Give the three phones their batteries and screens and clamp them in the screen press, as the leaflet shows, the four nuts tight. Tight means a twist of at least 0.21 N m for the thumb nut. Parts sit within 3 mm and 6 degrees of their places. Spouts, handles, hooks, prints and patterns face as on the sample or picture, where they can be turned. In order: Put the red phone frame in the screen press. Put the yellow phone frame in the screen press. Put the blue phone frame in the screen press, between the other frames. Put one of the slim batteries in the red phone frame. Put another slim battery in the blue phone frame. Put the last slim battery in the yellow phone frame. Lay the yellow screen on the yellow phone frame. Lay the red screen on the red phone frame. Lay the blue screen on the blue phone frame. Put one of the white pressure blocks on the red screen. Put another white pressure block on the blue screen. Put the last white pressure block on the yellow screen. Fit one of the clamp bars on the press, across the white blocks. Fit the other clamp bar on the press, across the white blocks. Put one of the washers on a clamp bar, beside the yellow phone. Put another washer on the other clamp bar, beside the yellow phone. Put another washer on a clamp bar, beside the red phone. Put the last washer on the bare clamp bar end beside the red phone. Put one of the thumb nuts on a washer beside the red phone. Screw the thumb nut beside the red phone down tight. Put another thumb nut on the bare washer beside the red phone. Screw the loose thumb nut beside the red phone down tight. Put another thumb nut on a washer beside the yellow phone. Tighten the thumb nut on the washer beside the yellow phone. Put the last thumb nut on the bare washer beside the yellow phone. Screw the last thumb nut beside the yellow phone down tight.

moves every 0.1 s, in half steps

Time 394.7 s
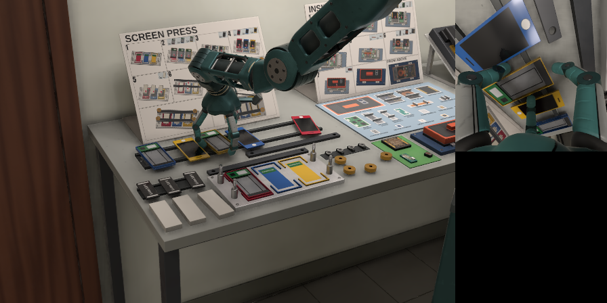C527 R497677604501600497449498414080t500452652i542524652m459524652e532602545

R500500500
hold
Rt500503500i498499500m502499500
Rt500508500i493496500m507496500
Rt500501500i498499500m502499500
Rt500505499i492495498m508496499
Rt500503500i497498500m502499500
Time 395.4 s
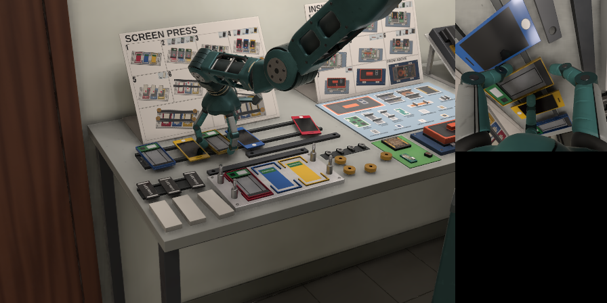C527 R497677604501600497449498414071t500456652i538522652m463522652e532602545

Ri496498500m504498500
Rt500501500
Rt500506499i491495498m510494498
Rt500512498i485491496m516491496
Rt500514497i484491495m517490495
R500498500
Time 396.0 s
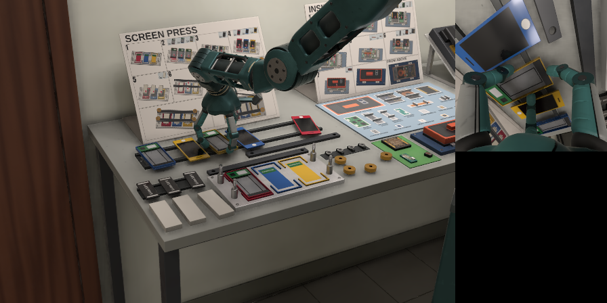C527 R497677604501600497449498414063t500459652i533519652m465520652e532602545

R503482497
R512466490
R534462475
R560466456
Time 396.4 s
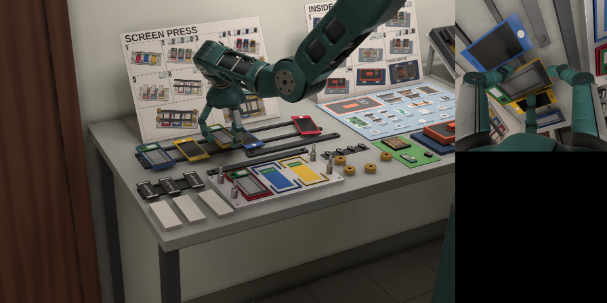C527 R502670601501600498449499414063t500459652i533519652m465520652e537607541

R578474442500498500500
R585482436
R588492433
R588496433
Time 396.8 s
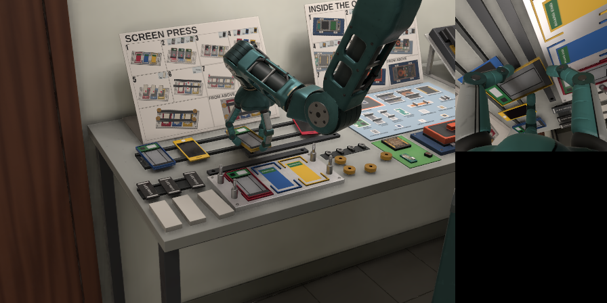C527 R520667587501600498450499413063t500459652i533519652m465520652e552618527

R588498433499502498500
R588500433499504498500
R586504433499506498500
R585510436498506501500
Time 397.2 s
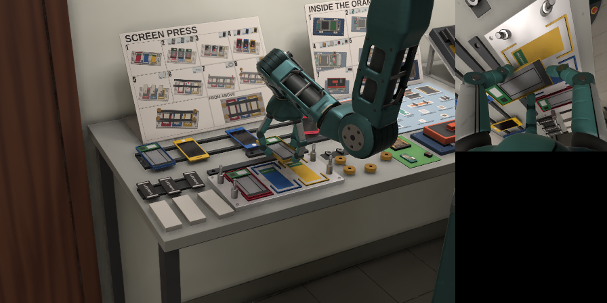C527 R536667575501600498448499415063t500459652i533519652m465520652e567623511

R575516443500508500500
R561520454499508498500
R536522474m515490495
R515520489m515490495
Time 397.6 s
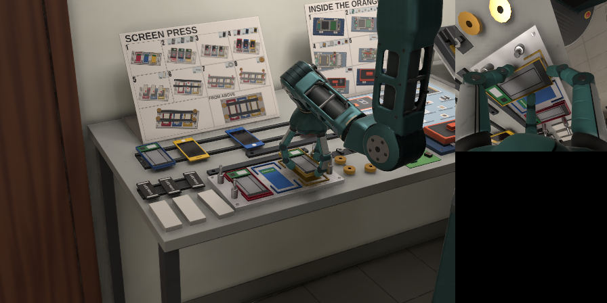C527 R549671565501600497444499417063t500459652i533519652m465520652e576623500

R503512497500502500500m515490495
Rm515490495
Rm515489495
R500500500m515489495
Rm515489496
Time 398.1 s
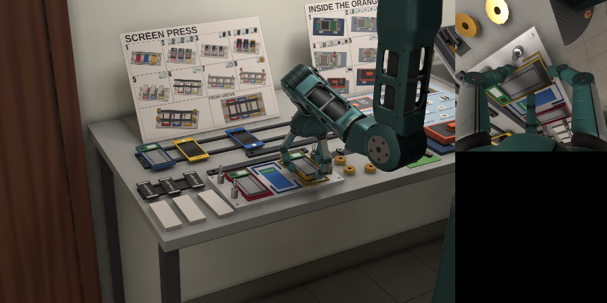C527 R549673565501600497443499418063t500459652i533519652m466520652e577623499

Rm515489496
Rm515489495
Rm515489495
R500500500m515489495
R500506500m515489495
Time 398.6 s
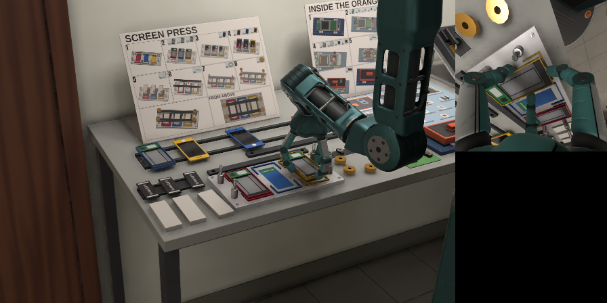C527 R549673565501600497443499418063t500459652i533519652m466520652e577623499

R499512498m515489495
R499514498m515489495
R500510500m515489495
R500506500502500499500m515489495
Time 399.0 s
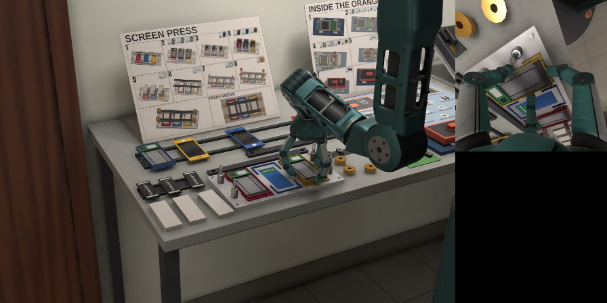C527 R549675565501600497443499418063t500459652i533519652m466520652e577623499

Ri486492496m514489495
Rm514489495
Rm514489495
Rm514488496
Rm514488496
Rm514488496
Rm514488496
Rm514488496
R502500499m514488496
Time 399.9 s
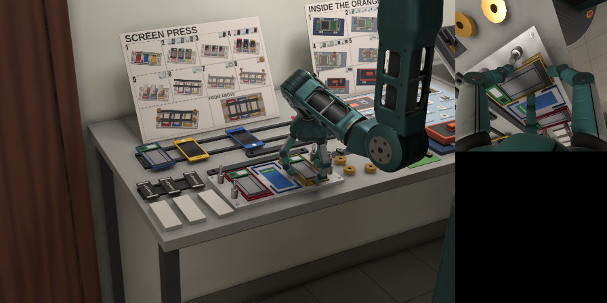C527 R549675565502600498443499418063t500459652i533519652m466520652e577623498

R503498501500498500500m514488496
R503500501m514488495
R500502500m514488495
Rm514488495
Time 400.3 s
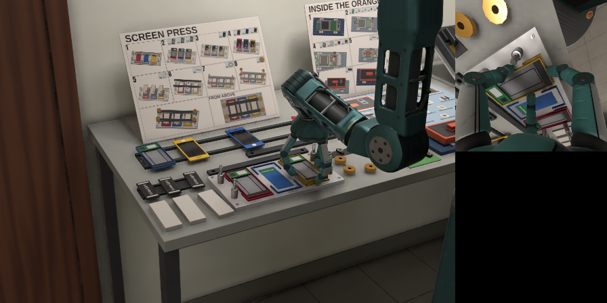C527 R550675565502600498444499417063t500459652i533519652m465520652e577623498

Rm514488495
Rm514488495
Ri487492496m514487495
Rm514487495
Rm514487495
Rm514487495
Rm514487495
Rt500510498i490494498m510490497
Rt500503499i497498499m504497499
Rt500499500i501500500m499500500
Rt500499500m499501500
Rt500498500i501501500m499501500
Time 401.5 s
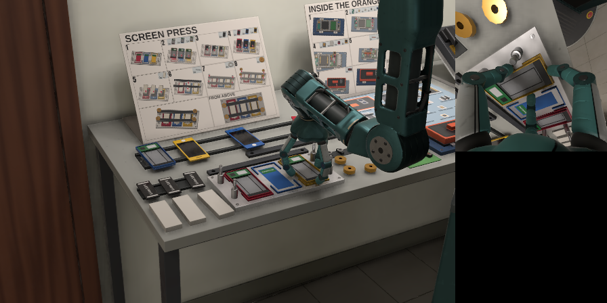C527 R550675565501600498444499417067t500456652i535520652m464521652e577623498

Rt500498500i502501500m498501500
Rt500498500m498501500
Rm498501500
Rt500500499
Rt500501500
hold
R500496500
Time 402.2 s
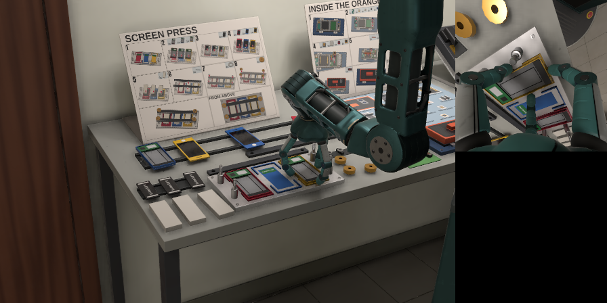C527 R550675565502600498444499417070t500455652i536521652m462522652e577623498

R500492500
R500486500i502501500
R500482500t500499500i503501500m499501500
R500484500
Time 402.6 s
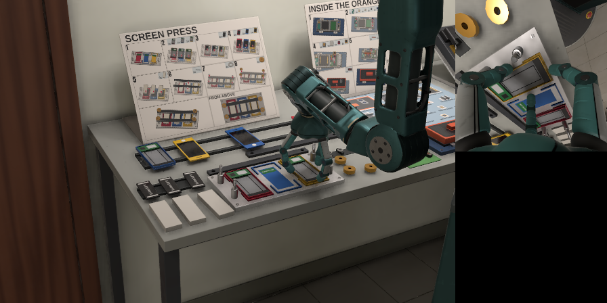C527 R550673565502600498444499417071t500455652i537522652m462522652e577623498

R500490500
hold
hold
hold
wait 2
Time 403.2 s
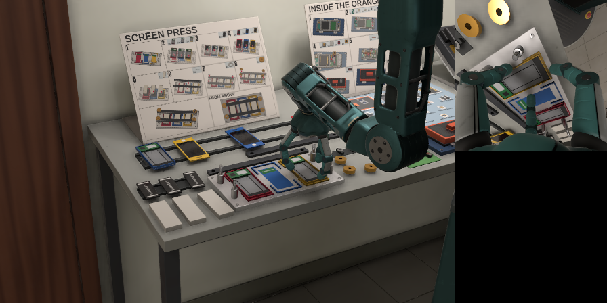C527 R550671565502600498444499417073t500455652i539522652m461522652e577623498

R488496508500508500500t500497500i503502500m497502500
R472492517503518503500
R453490525516532510500
R440492529529546518500
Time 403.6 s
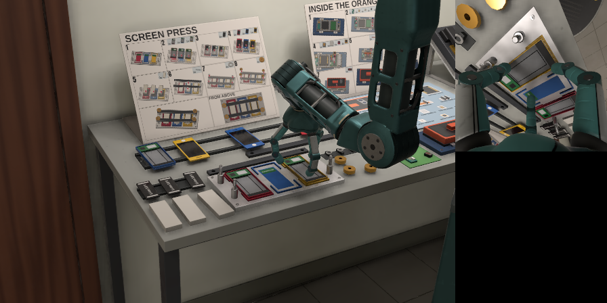C527 R544670568499600503434501425079t500452652i541524652m459524652e574624502

R432492530534556527500i501500501m499500501
R431494526530560537500
R432494523524564543500
R432496525517566547500
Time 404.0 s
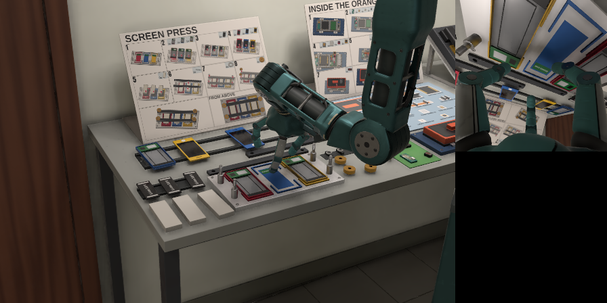C527 R528668575480593531407491465080t500452652i542524653m458524653e571624506

R432496525507566548500
R432496523496566547500
R433496521487566546500
R435498520481566546500
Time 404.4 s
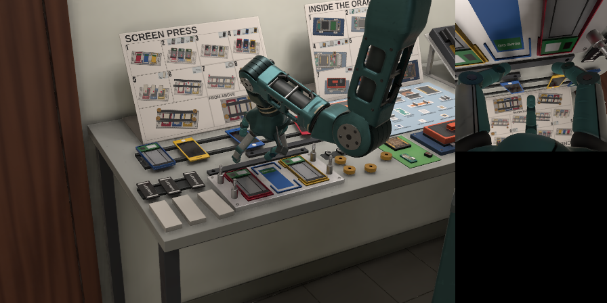C527 R513668580467585541409459512080t500452652i542524653m458524653e564623513

R437498520476566545500
R439498519473564542500
R438498517468564539500
R440498515463564535500
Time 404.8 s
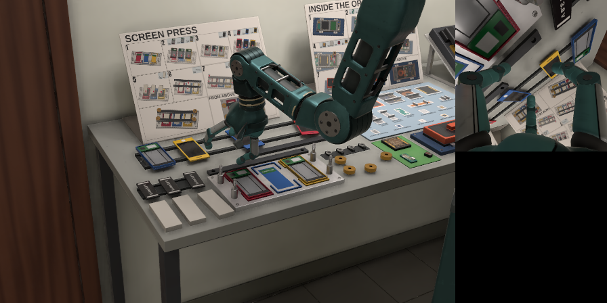C527 R499667583462583541442444559080t500452652i542524653m458524653e557621521

R442498514458566528500
R443498513456566520500
R443498513454566514500
R445500511455566510500
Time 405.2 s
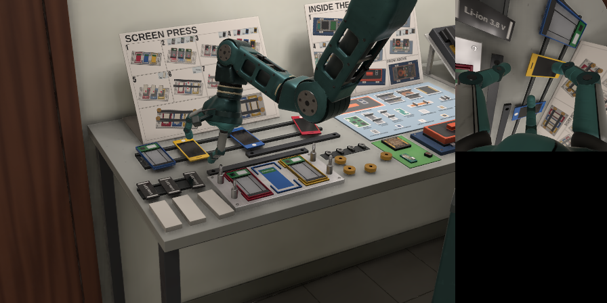C527 R487667586468590530486464592080t500452652i542524653m458524653e548615533

R447500510457568503500
R448500508457568497500
R450500507460570492500
R452502507462570487500
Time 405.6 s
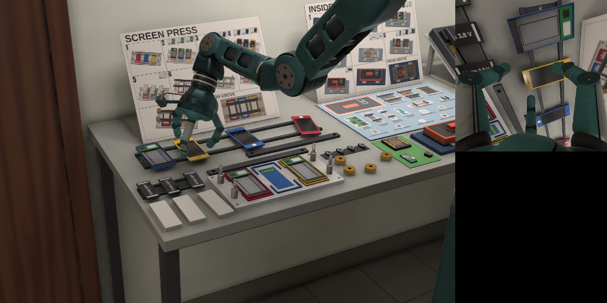C527 R477668587484598514535492593080t500452652i542524653m458524653e537605545

R453502504466572485500
R453502502472574486500
R454504500479576486500
R455504497486580488500
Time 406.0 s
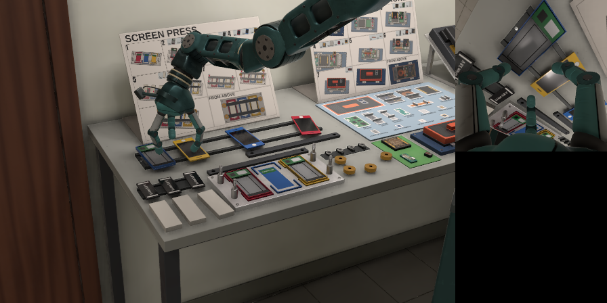C527 R467668587499600500578501562080t500452652i542524653m458524653e527593553

R458506494493580492500
R460508492496580495500
R467508489499572498500
R475506487502560499500
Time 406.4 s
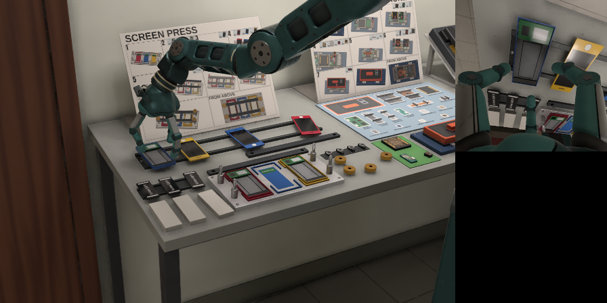C527 R459670586502600497599499512080t500452652i542524653m458524653e524594548

R485506486502540499500
R493504492500524500500
R498502494500512500500
hold
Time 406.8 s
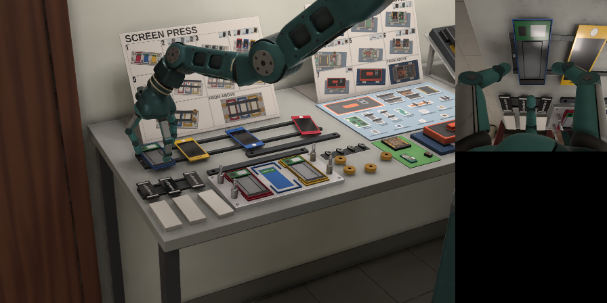C527 R458670584501600497600498496080t500452652i542524653m458524653e525598544

R500500500
hold
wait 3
R503518503
R506532505500498500500
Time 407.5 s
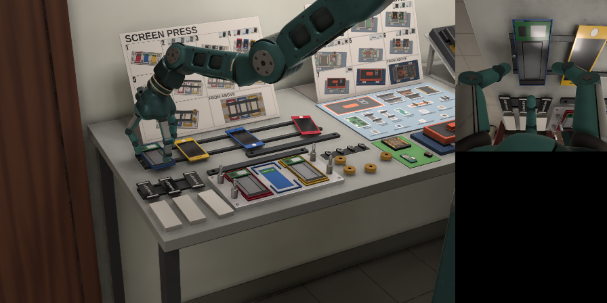C527 R458672584501600498600498496080t500452652i542524653m458524653e524597544

R506532505
R501522504
R500512500
hold
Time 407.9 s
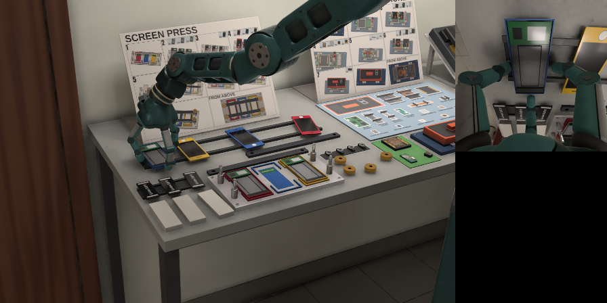C527 R459677585502600497600498497080t500452652i542524653m458524653e523595546

hold
hold
Rt500505500i495497500m505497500
Rt500511500i490494500m510494500
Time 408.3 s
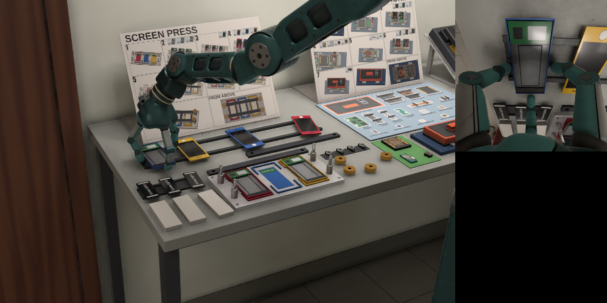C527 R459677585502600498600498497076t500454652i540523653m460523653e523595546

Rt500504500i495497499m505497499
Rt500509498i489494497m511494497
Rt500512497i484491495m515491495
Rt500514497i483490495m516491496
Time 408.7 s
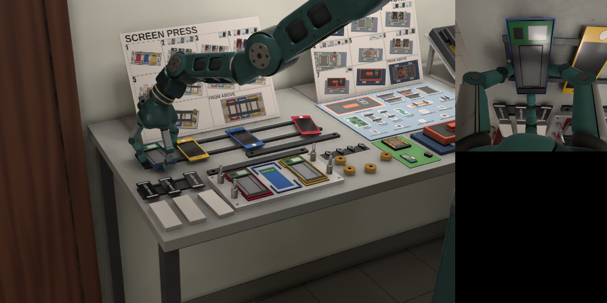C527 R459677585502600498600498497064t500459652i535520652m466520651e523595546

R506494500m514492496
R518484498m513492497
R538476494
R562476485
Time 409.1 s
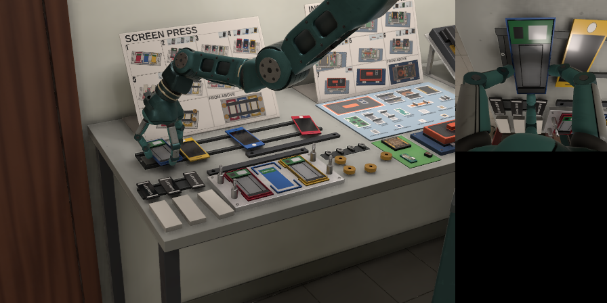C527 R464673584501600498600499497064t500459652i535520652m466519652e528601543

R583480476500498500500
R596482470
R601486469
R603490466
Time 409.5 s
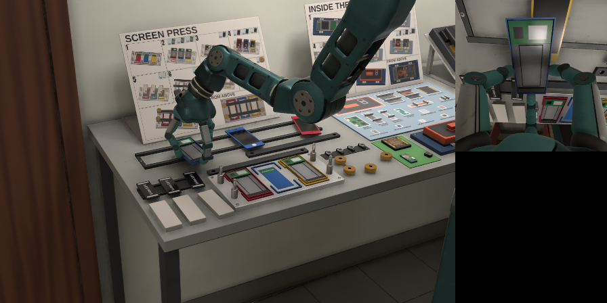C527 R482670579501600498600499497064t500459652i535520652m466519652e545615532

R602494464
R601496462i484489495
R601496460i485489495
R600498458499502498500i485489496
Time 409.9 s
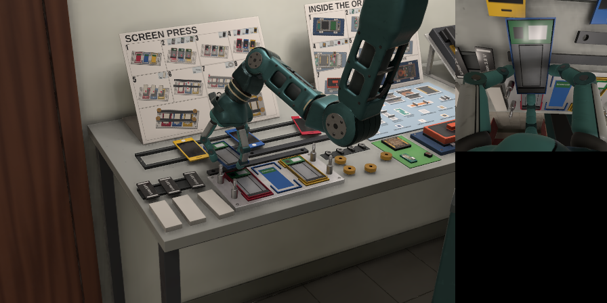C527 R506669569501600498600499497064t500459652i535520652m466519652e560622520

R600502457i485489496
R598506457499504498500i485489496
R591508457499506498500i485489496
R578512461i485489495
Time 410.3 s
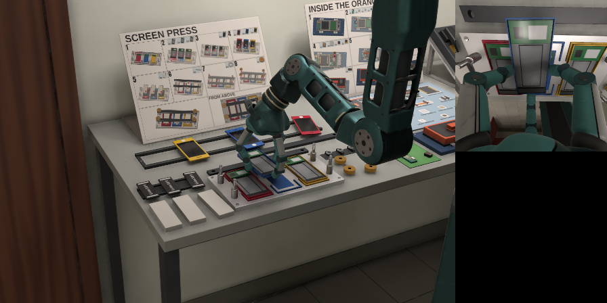C527 R526670560501600498600499494064t500459652i535520652m466519652e572624505

R559514469499504498500i485489495
R534514481i485489495
R514512491i485489496
Ri485488496
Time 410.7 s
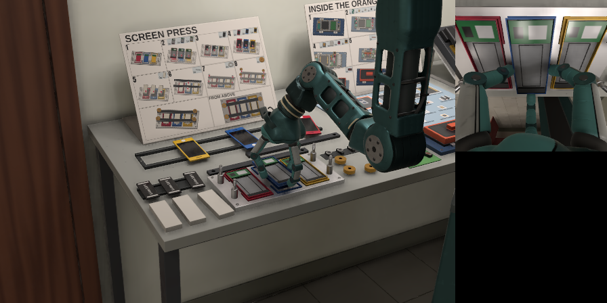C527 R532673557501600497600498492064t500459652i535520652m466519652e576623497

R501502502i485488496
Ri485488495
Rt500513497i485488495
Ri486488495
Ri486488495
Ri486488495
Ri486488495
